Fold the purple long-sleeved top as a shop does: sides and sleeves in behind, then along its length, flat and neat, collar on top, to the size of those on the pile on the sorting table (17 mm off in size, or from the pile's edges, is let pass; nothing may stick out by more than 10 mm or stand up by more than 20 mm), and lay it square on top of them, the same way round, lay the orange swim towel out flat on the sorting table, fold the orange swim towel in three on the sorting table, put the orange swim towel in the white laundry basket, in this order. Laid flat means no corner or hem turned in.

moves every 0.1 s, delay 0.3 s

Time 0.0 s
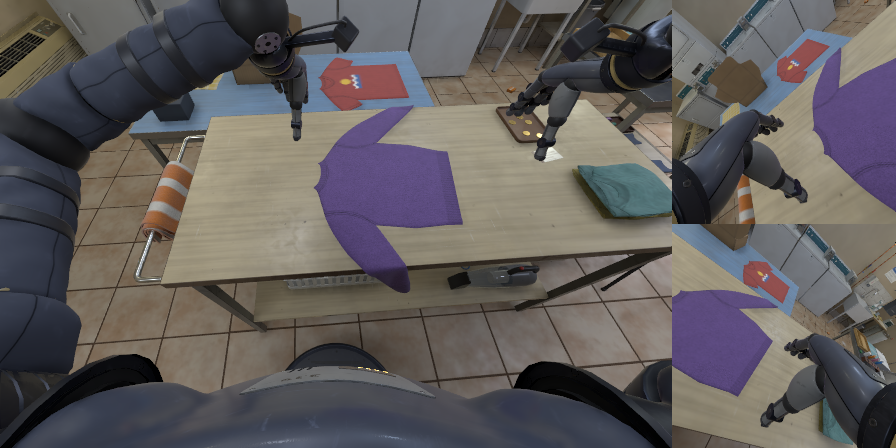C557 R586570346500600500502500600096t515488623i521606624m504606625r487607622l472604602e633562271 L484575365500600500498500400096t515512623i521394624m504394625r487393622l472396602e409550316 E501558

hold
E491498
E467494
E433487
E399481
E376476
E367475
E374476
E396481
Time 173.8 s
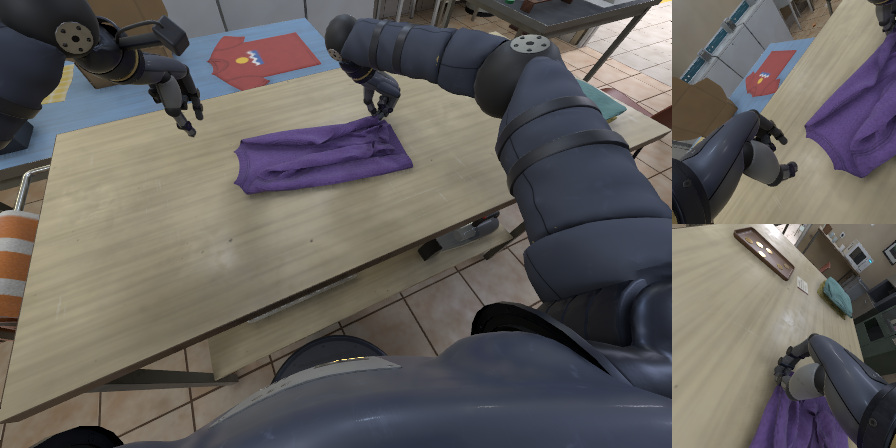C558 R529602402500600499594500534000t518545622i523555625m508555624r490542556l478542551e561544337 L436572355500600500498500400018t515476625i515430626m507456575r490460566l478461560e382555278 E485558

R503494495500493500500
R502496496500494500500t502529484
R502497497500496500500i494484493
R501498498500498500500
hold
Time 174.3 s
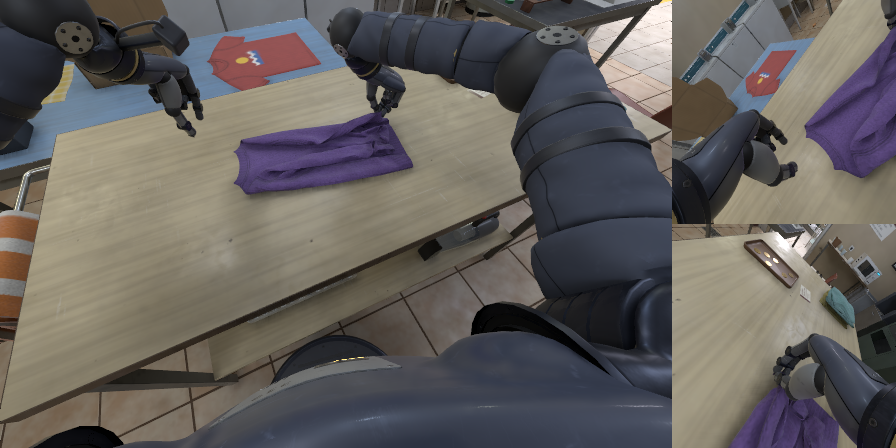C558 R530599401500600500590500544000t519544622i526554624m508555625r490542556l478542551e567542336 L436572355500600500498500400018t515476625i515430626m507456575r490460566l478461560e382555278 E485558

Ri497482492
Rt502530483
Rt502530483m497483491
hold
hold
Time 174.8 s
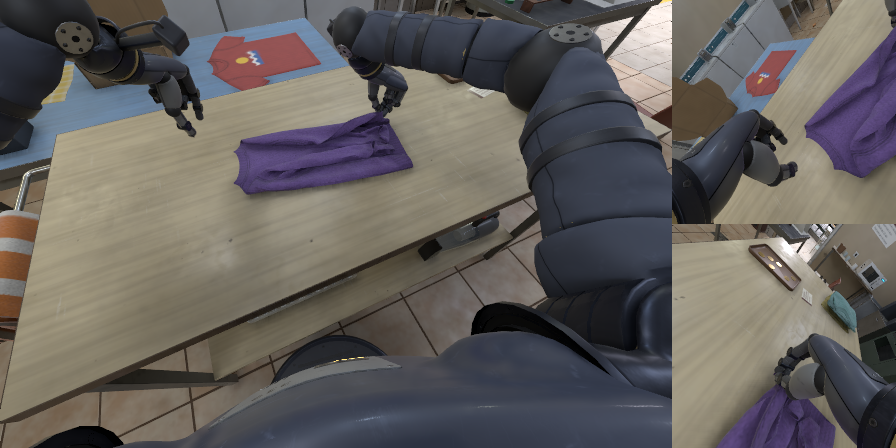C558 R531598400500600500588500548000t518544622i523555625m508554625r490542556l478542551e569541335 L436572355500600500498500400018t515476625i515430626m507456575r490460566l478461560e382555278 E485558

hold
hold
R501499498500499500500
R502498496500497500500
R504497494500496501500
R504497493500496501500
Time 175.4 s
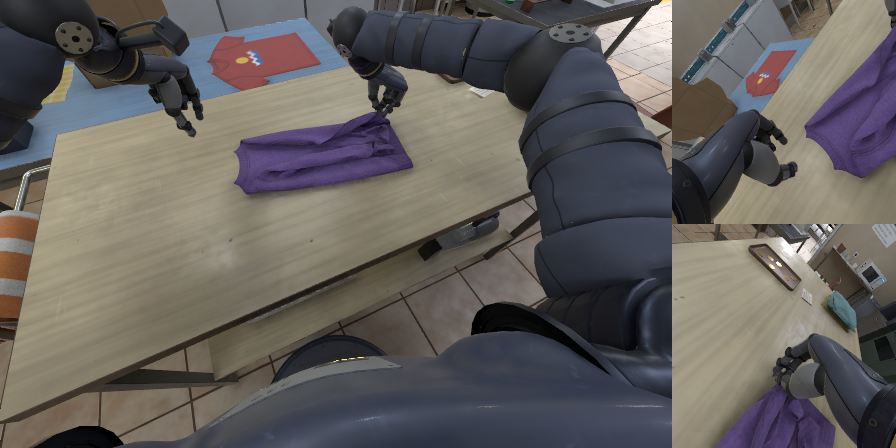C558 R531598400500600500588500548000t518545622i525554625m505553625r490542556l478542551e569541335 L436572355500600500498500400018t515476625i515430626m507456575r490460566l478461560e382555278 E485558

R504497492500496500500
R504499492500495500500
R504500492500493500500
R504501492500491500500
R504502492500490500500e515497495
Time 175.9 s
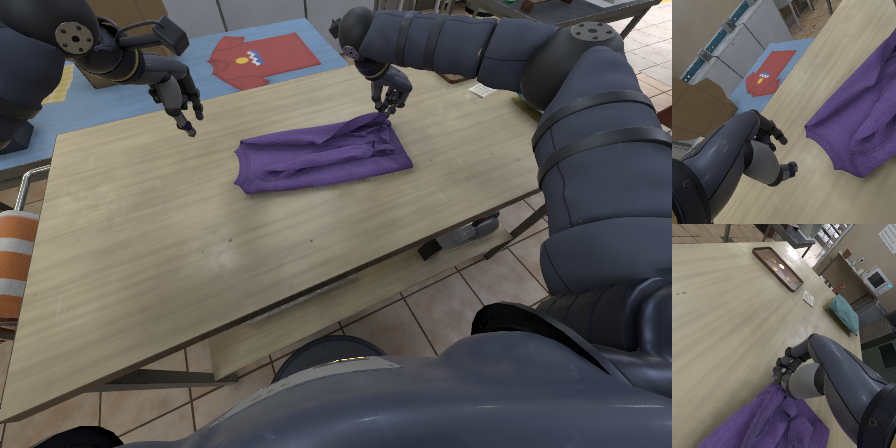C558 R532597397500600500585500553000t518545622i525554625m505553625r490542556l478542551e575540334 L436572355500600500498500400018t515476625i515430626m507456575r490460566l478461560e382555278 E485558

R504503492500491500500e514497495
R502502493500493500500
R502502495500495500500
hold
hold
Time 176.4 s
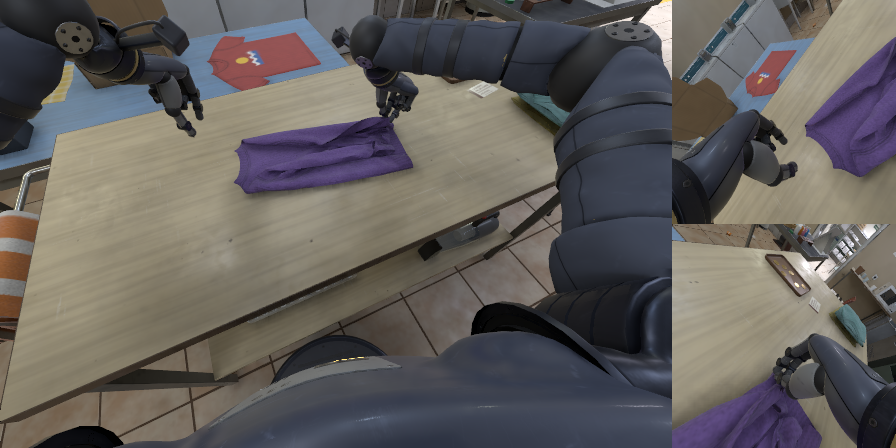C558 R534597393500600500575500566000t518545622i525553625m505553625r490542556l478542551e583539332 L436572355500600500498500400018t515476625i515430626m507456575r490460566l478461560e382555278 E485558

hold
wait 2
R500502500500498500500
R499503500500497500500
R499505501500496500500
R499505501500495500500
